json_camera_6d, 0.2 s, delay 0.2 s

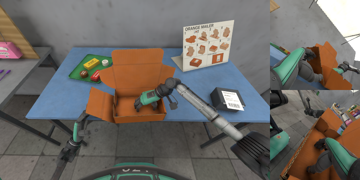R 61 108 636, -2 63 78, -100 3 -5, 77, tips 15 0 124, 21 92 125, 4 92 125, -13 93 122, -28 94 108. L -192 147 558, 91 -39 11, 39 92 3, 66, tips 15 -6 125, 21 -88 126, 4 -88 125, -12 -88 122, -28 -90 109. Base. Head 0 48. Camera 577, 0 -63 -77
{"right": {"position": [0.061, 0.108, 0.636], "rotation": [0.061, 0.776, -0.628, -0.998, 0.034, -0.054], "gripper": 0.077, "thumb": [0.015, 0.000, 0.124], "index": [0.021, 0.092, 0.125], "middle": [0.004, 0.092, 0.125], "ring": [-0.013, 0.093, 0.122], "little": [-0.028, 0.094, 0.108]}, "left": {"position": [-0.192, 0.147, 0.558], "rotation": [0.118, -0.013, -0.993, 0.387, 0.921, 0.034], "gripper": 0.066, "thumb": [0.015, -0.006, 0.125], "index": [0.021, -0.088, 0.126], "middle": [0.004, -0.088, 0.125], "ring": [-0.012, -0.088, 0.122], "little": [-0.028, -0.090, 0.109]}, "base": [0.000, 0.000, 0.000], "head": [-0.001, 0.836]}

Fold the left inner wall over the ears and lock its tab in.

{"right": {"position": [0.063, 0.115, 0.644], "rotation": [0.063, 0.772, -0.632, -0.997, 0.022, -0.071], "gripper": 0.074, "thumb": [0.014, 0.002, 0.125], "index": [0.021, 0.091, 0.125], "middle": [0.004, 0.092, 0.126], "ring": [-0.013, 0.093, 0.122], "little": [-0.028, 0.093, 0.108]}, "left": {"position": [-0.127, 0.120, 0.541], "rotation": [0.047, 0.082, -0.996, 0.204, 0.975, 0.090], "gripper": 0.067, "thumb": [0.015, -0.006, 0.125], "index": [0.021, -0.088, 0.126], "middle": [0.004, -0.088, 0.125], "ring": [-0.012, -0.088, 0.122], "little": [-0.028, -0.091, 0.109]}, "base": [0.000, 0.000, 0.000], "head": [-0.001, 0.834]}
